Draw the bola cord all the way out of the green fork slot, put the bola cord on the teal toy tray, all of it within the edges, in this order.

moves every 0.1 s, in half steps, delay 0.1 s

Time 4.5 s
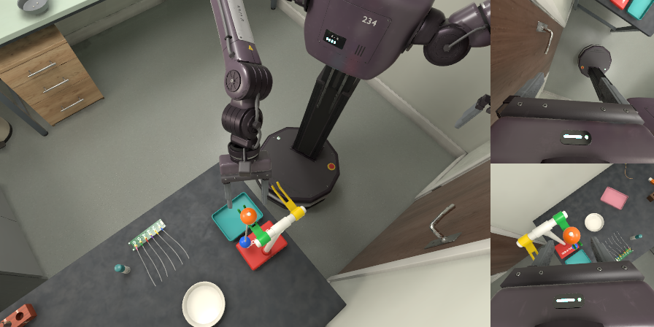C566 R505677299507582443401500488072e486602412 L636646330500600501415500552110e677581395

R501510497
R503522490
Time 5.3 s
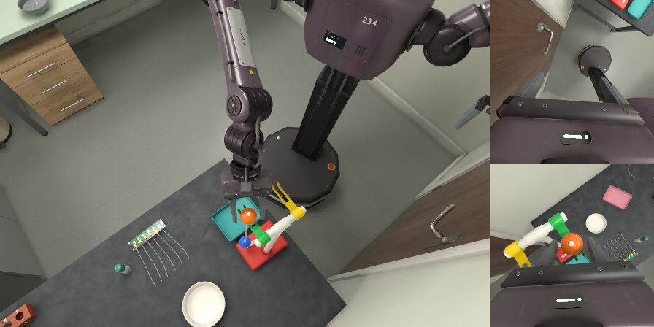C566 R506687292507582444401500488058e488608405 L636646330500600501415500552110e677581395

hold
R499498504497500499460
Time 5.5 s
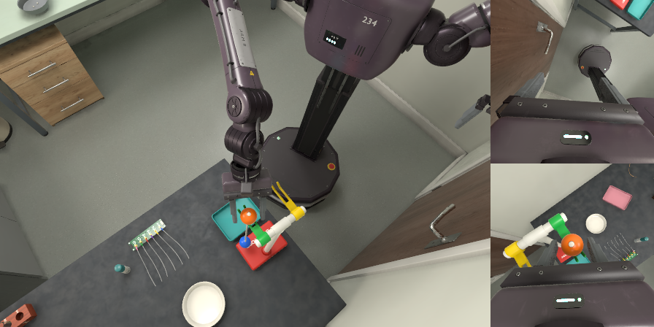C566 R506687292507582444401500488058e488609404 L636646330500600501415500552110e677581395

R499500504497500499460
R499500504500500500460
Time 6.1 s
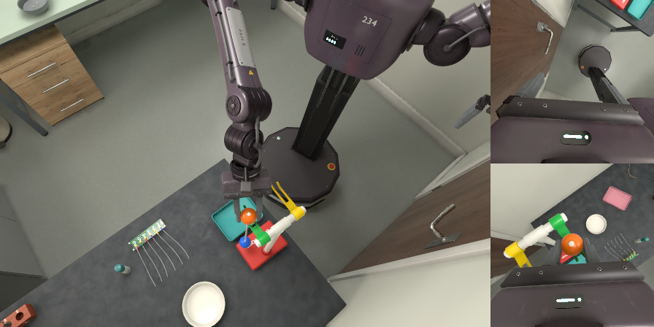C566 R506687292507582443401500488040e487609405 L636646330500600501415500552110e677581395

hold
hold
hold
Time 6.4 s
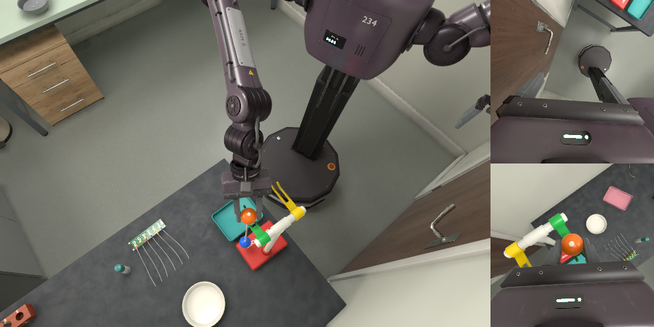C566 R506687292508582443401500488040e487609405 L636646330500600501415500552110e677581395

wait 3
R498488505e508490499
R494478508e506486504
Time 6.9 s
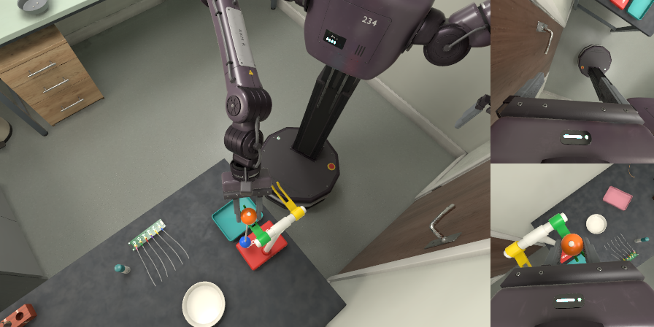C566 R506687292507582443401500488040e487609405 L636646330500600501415500552110e677581395

R490472514
R482478523
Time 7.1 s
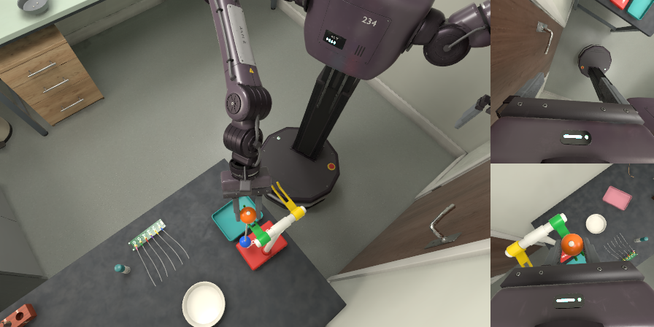C566 R505685293507582443401500488040e488607406 L636646330500600501415500552110e677581395

R476486527
R474494530
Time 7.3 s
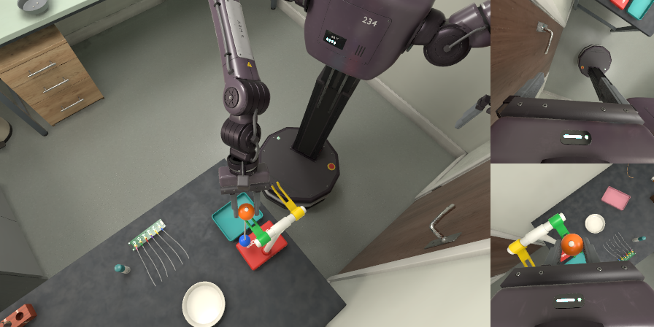C566 R504683295507582443401500488040e486606408 L636646330500600501415500552110e677581395

R474498530e473512520
R476500527
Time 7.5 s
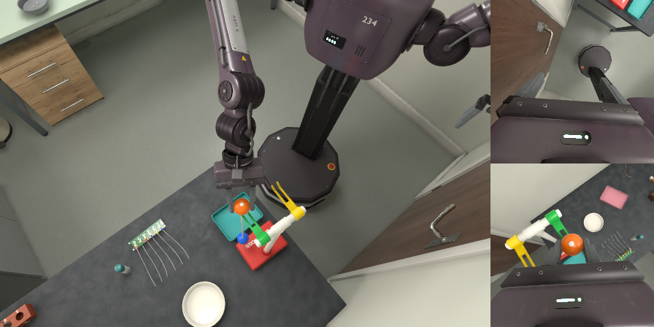C566 R501682298508582443401500487040e484605411 L636646330500600501415500552110e677581395

R476500527
R476496527
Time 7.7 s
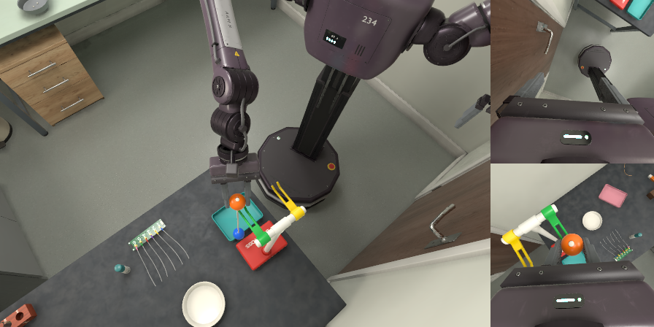C566 R498683301508582443401501488040e481607414 L636646330500600501415500552110e677581394

R476496529
R476502529
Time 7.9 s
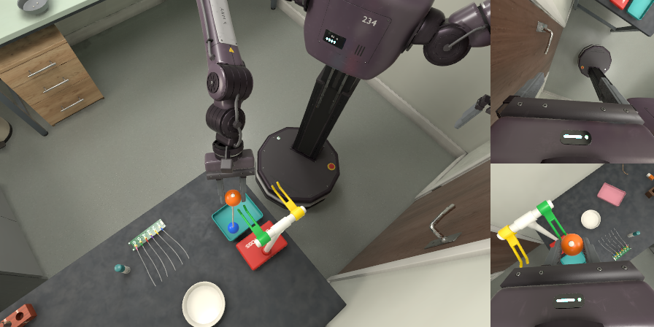C566 R495682303507582443401500488040e479607416 L636646330500600501415500552110e677581394

R477520527
R481538524
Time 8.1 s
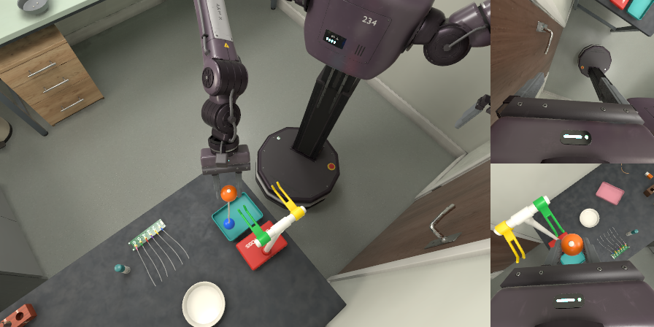C566 R493683306507582443401500488040e477607419 L636646330500600501415500552110e677581394

R486548515e482536502
R494544506
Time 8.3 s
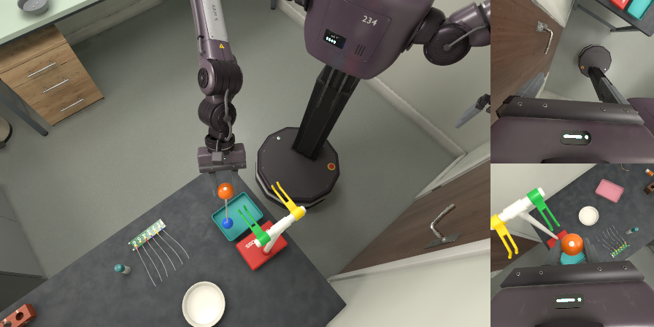C566 R491687309508582443401500488040e475609421 L636646330500600501415500552110e677581394

R498526505
hold
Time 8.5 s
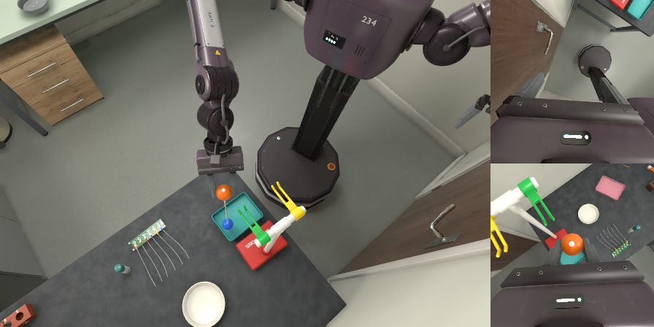C566 R490692309508582443401501488040e473613420 L636646330500600501415500552110e676581394

R501498504
hold
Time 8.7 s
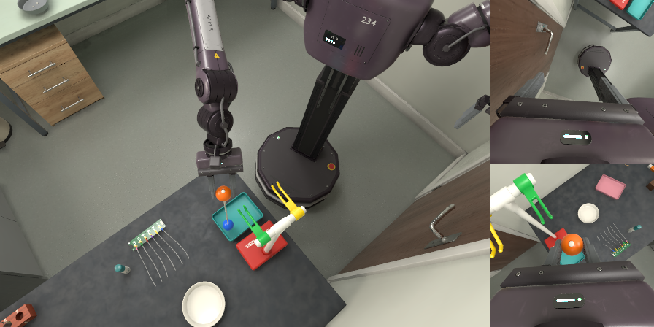C566 R489693309508582443401501488040e473613421 L636646330500600501415500552110e677581395

hold
hold
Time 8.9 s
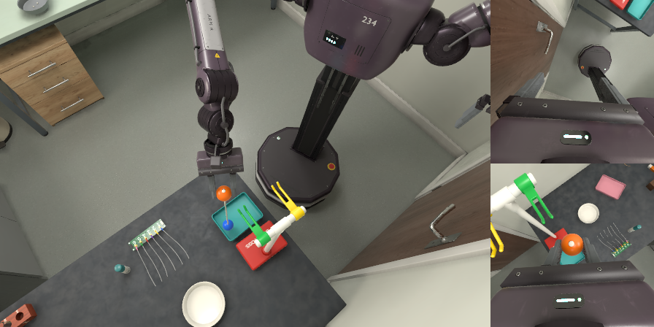C566 R490693309507582443401500488040e473613420 L636646330500600501415500552110e677581395

R501498502
hold
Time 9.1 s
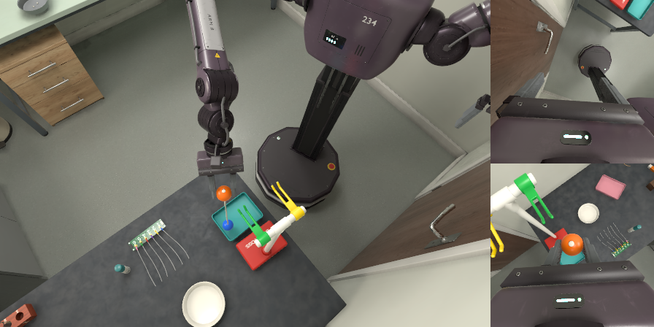C566 R490693309507582443401500488040e473613420 L636646330500600501415500552110e677581395

hold
hold
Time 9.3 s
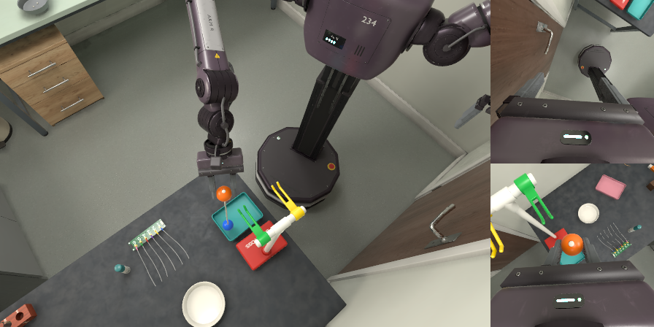C566 R490694309508582443401501488040e473613420 L636646330500600501415500552110e677581394

R501520504
R504544505
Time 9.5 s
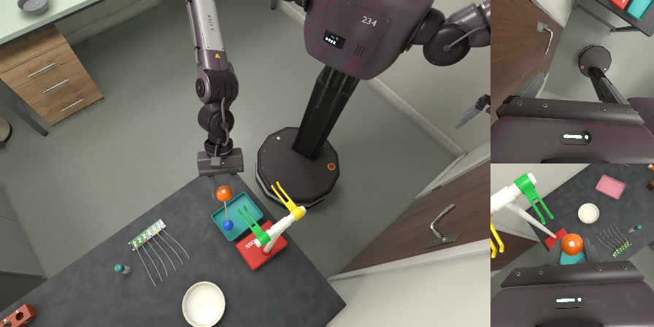C566 R490693309508582443401500488040e473613420 L636646330500600501415500552110e677581395

R506550506
R509542508
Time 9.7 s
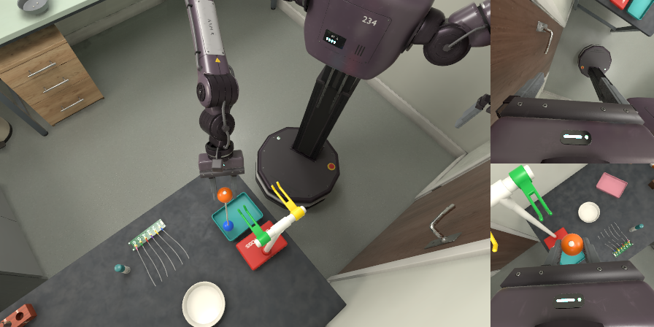C566 R490698309508582443401501488040e472616419 L636646330500600501415500552110e677581395

R516532516
R525524525
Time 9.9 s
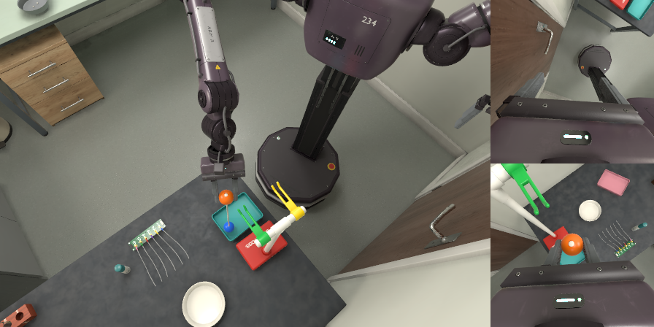C566 R491704310508582443401501488040e472618418 L636646330500600501415500552110e677581394

R545516540e498498505
R566514556e497492510
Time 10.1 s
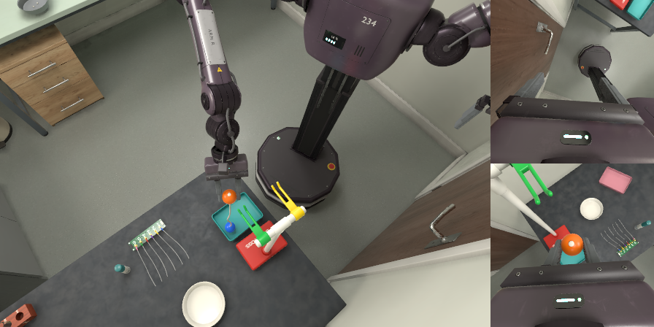C566 R494707312507582443401500488040e471619419 L636646330500600501415500552110e677581395

R574516561e495498510
R572520562e496504506
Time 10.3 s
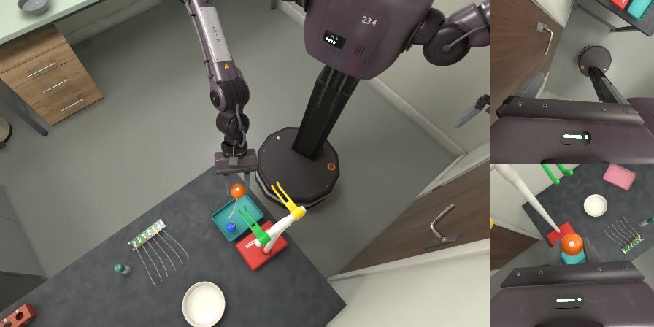C566 R501708318507582443401500488040e471618421 L636646330500600501415500552110e677581395

R560532558e497510499
R543546547500498500500e496522495
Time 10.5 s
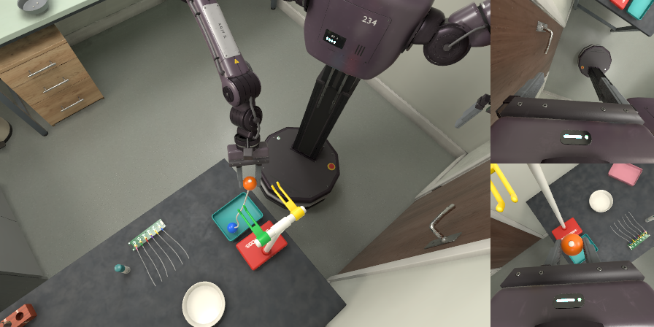C566 R509711324507582443401500488040e470619422 L636646330500600501415500552110e677581394

R515562531e489548498
R484570516e484560503
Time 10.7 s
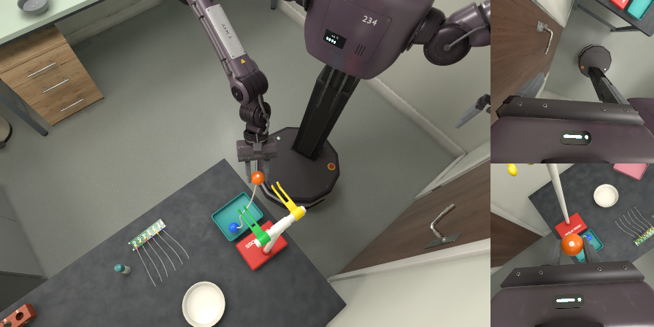C566 R514716330507582443401500487040e470621421 L636646330500600501415500552110e676581394

R454568497e484560510
R435562484e487558511
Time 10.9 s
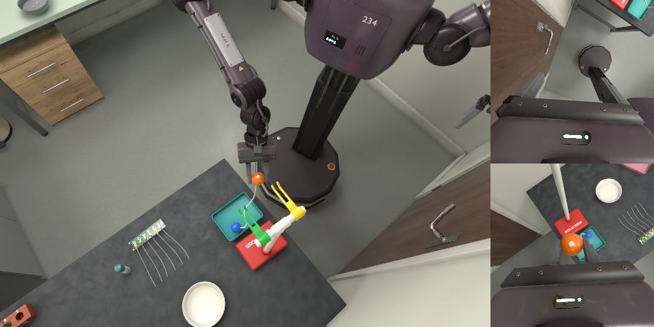C566 R513724331507582443401500487040e468627422 L636646330500600501415500552110e676581394

R424554475
R419550468e499544496
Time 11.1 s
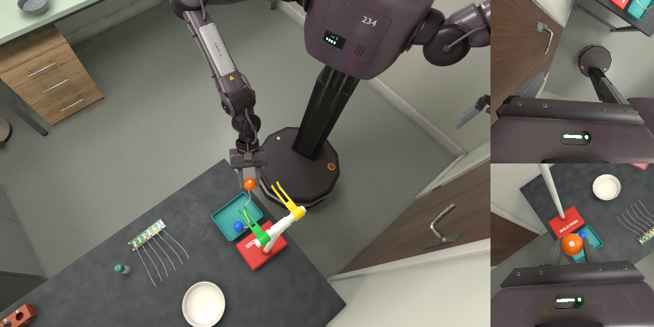C566 R506731329508582443401500487040e466634423 L636646330500600501415500552110e676581394

R423552461e505552490
R431558458e514552474
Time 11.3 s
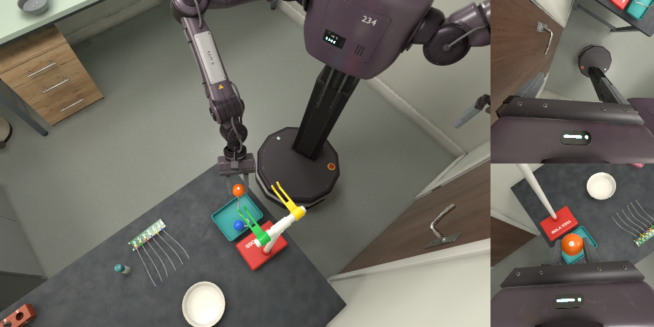C566 R497737325508582443401500487040e466638423 L636646330500600501415500552110e677581394

R447572463e524552464
R468582469e532558457
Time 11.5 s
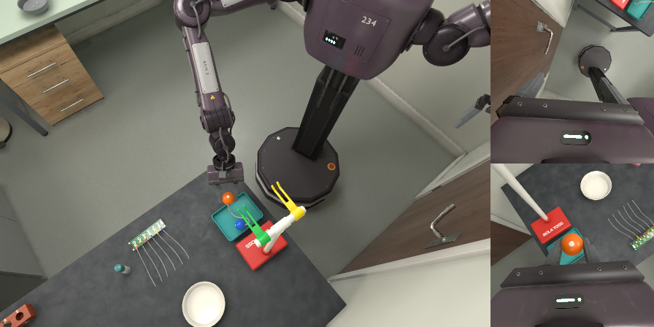C566 R489744320508582443401501487040e467644420 L636646330500600500415500552110e676581395

R492592477e540566455
R513594487e543570460
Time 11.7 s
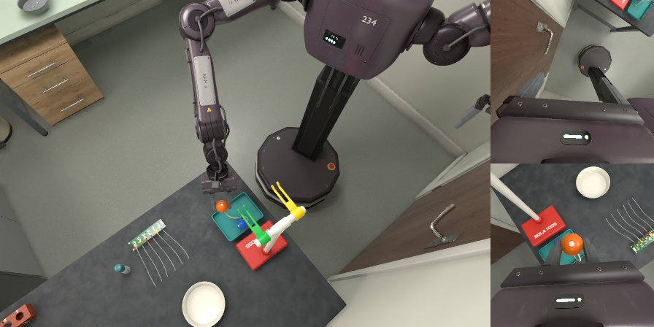C566 R485753316508582443401501487040e471651416 L636646330500600501415500552110e677581394

R526596495e548572469
R532596500e552574474
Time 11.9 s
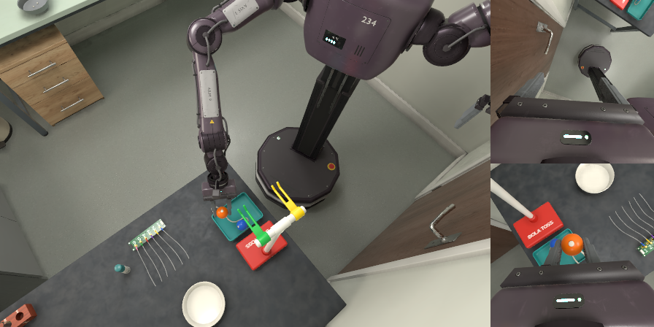C566 R486764314508582443401500487040e475658412 L636646330500600501415500552110e677581395

R530586502e554570478
R526572502e553560482
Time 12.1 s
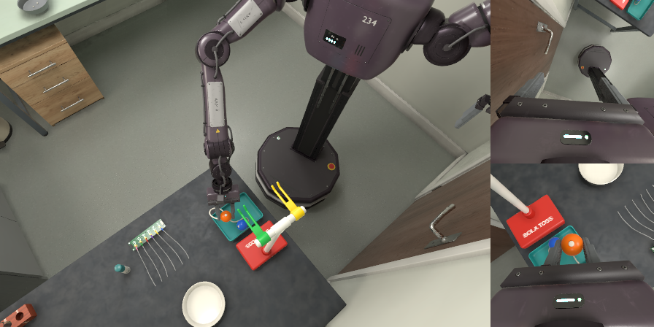C566 R489775314508582443401500487040e481666409 L636646330500600500415500552110e677581395

R516540503
hold
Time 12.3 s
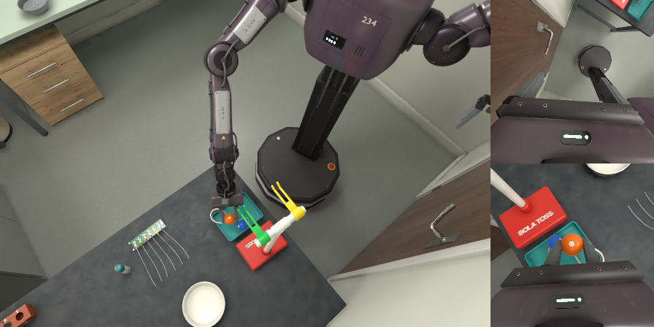C566 R492784314508582443401500487040e486673407 L636646330500600501415500552110e677581395

hold
hold
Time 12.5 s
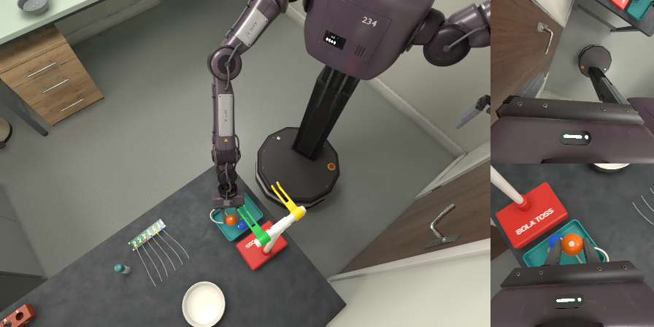C566 R492786314508582443401500487040e487674407 L636646330500600501415500552110e676581395

R517494511
R533492523
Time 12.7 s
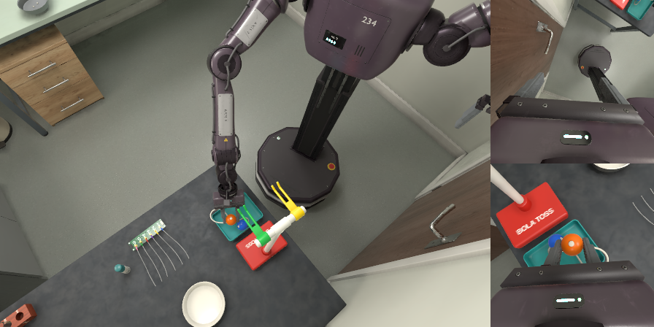C566 R492786314508582443401500487040e487674407 L636646330500600501415500552110e676581395

R550490536
R561488543
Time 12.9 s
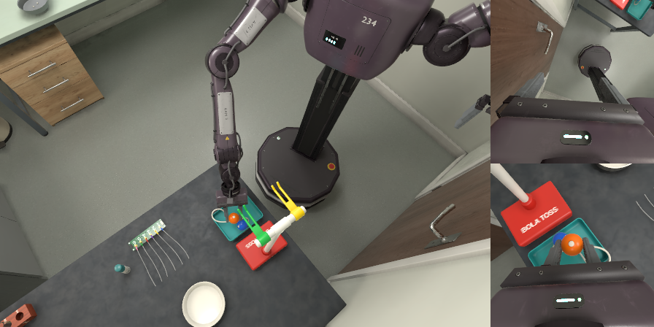C566 R496785316508582443401500487040e485673408 L636646330500600501415500552110e676581395

R567488543e486490509
R565492541e493494504
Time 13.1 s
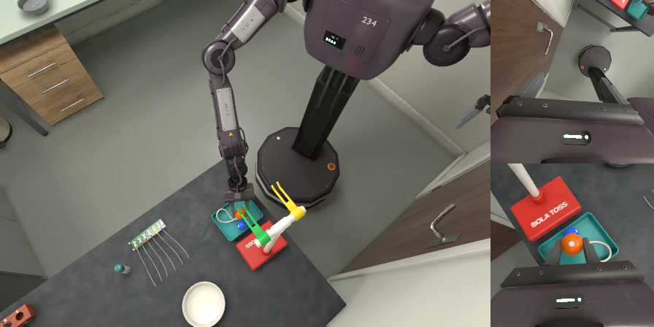C566 R503784321507582443401500487040e482671411 L636646330500600501415500552110e676581395

R553496533e498498501
R536500524e501504502
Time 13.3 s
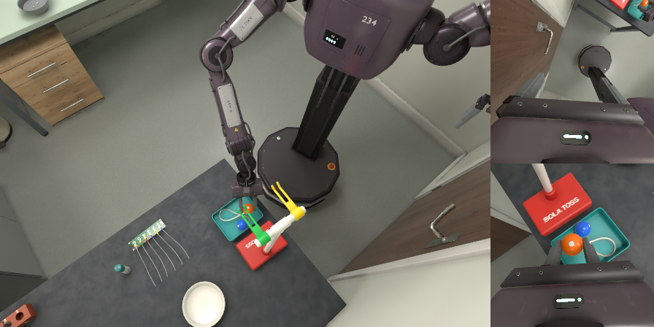C566 R510783325507582443401500487040e481670411 L636646330500600501415500552110e677581394

R517500511
hold
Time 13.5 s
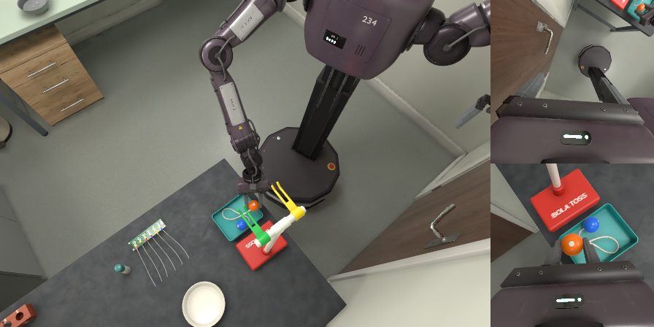C566 R514783327507582443401500487040e481670412 L636646330500600501415500552110e677581394

R499498503
hold
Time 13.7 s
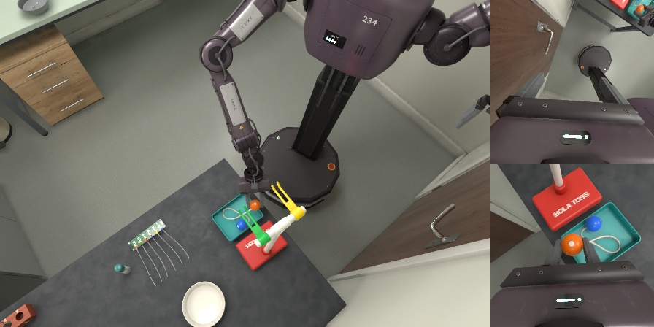C566 R515783328508582443401500487040e481671412 L636646330500600501415500552110e677581394

R497498503
R485500505
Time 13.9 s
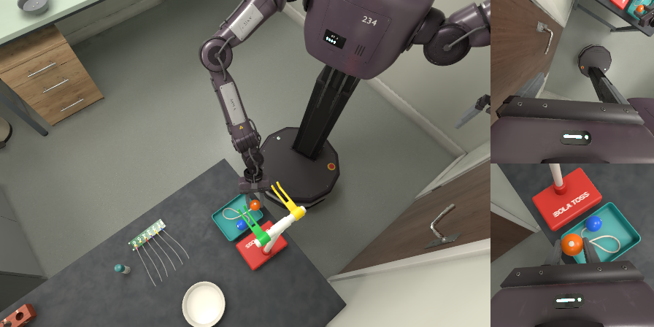C566 R515783328508582443401500487040e481671412 L636646330500600501415500552110e677581394

R470502506e492506513
R458512508e493516522
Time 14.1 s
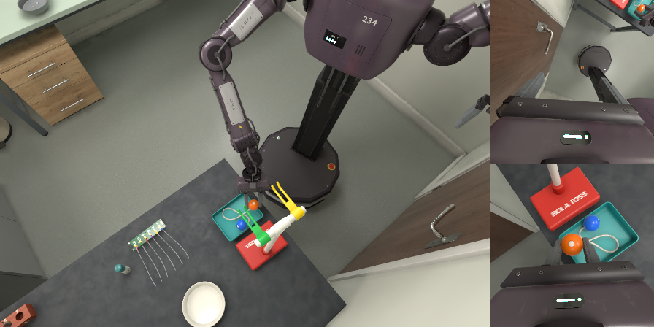C566 R513783328507582443401500487040e480671412 L636646330500600501415500552110e677581394

R453526510
R463542508
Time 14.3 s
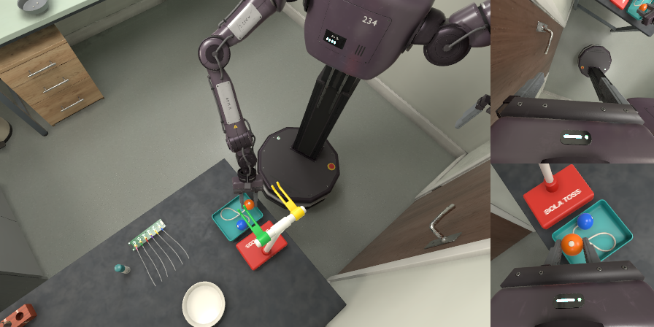C566 R508785329508582443401500487040e479672415 L636646330500600501415500552110e677581394

R480552505
R495546504
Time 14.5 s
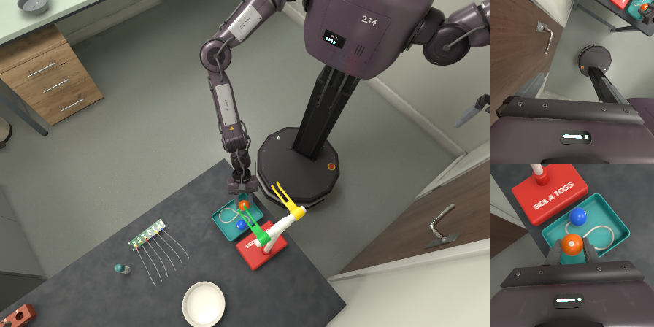C566 R504791329508582443401501487040e480675416 L636646330500600501415500552110e677581394

R499530503
R499514503
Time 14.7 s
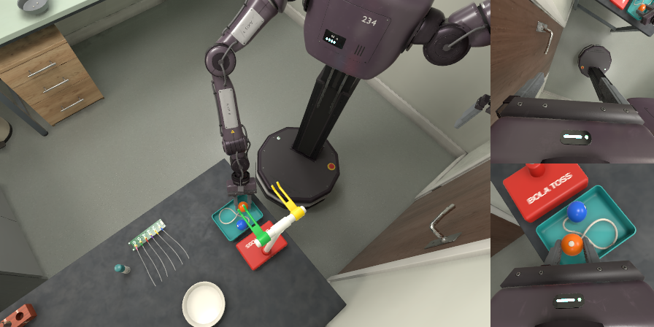C566 R504796330508582443401500487040e484679415 L636646330500600501415500552110e677581394

hold
hold
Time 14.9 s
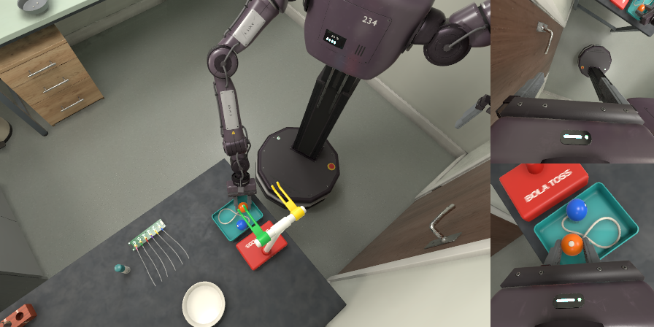C566 R504797329508582443401500487040e485681415 L636646330500600501415500552110e677581394

R499498503500500500516
hold
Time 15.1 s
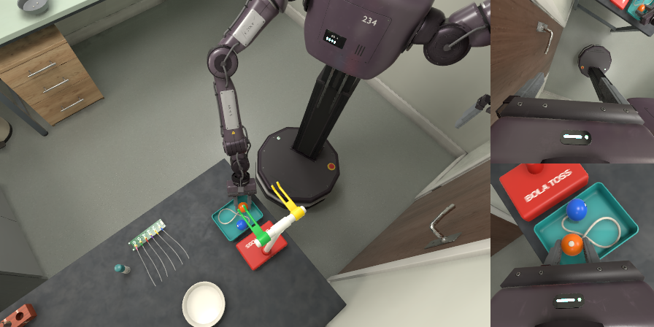C566 R504797329508582443401500487040e485681415 L636646330500600501415500552110e677581394

hold
hold
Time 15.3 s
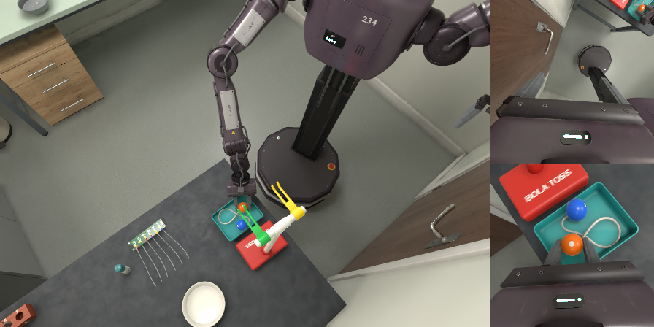C566 R504797329508582443401500487040e485681415 L636646330500600501415500552110e677581394

hold
hold
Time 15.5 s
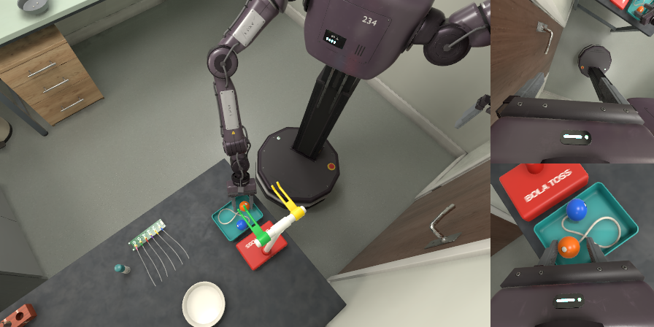C566 R504797329508582443401500487056e485681415 L636646330500600501415500552110e677581394

R501496504
R501480508
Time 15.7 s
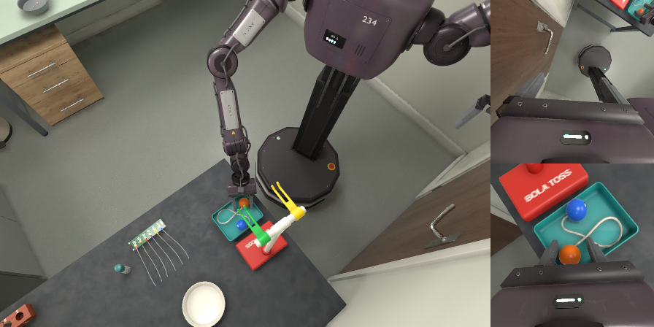C566 R504797329508582443401500487056e485681415 L636646330500600501415500552110e677581394

R498460511e470468506
R497440516e460454512
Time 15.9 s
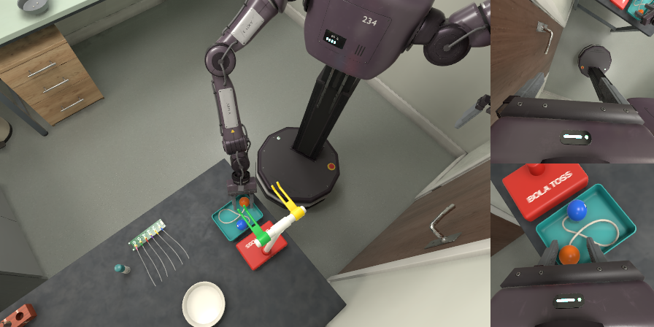C566 R504794330508582443401500487056e484679416 L636646330500600501415500552110e677581394

R497426522e454446520
R497420522
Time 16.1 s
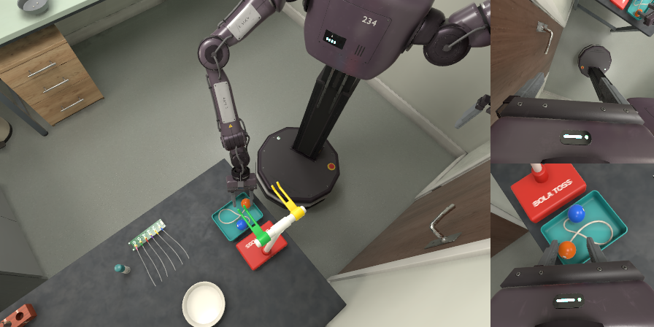C566 R503787332507582443401500487056e479674417 L636646330500600501415500552110e677581394

R498422520
R499438515
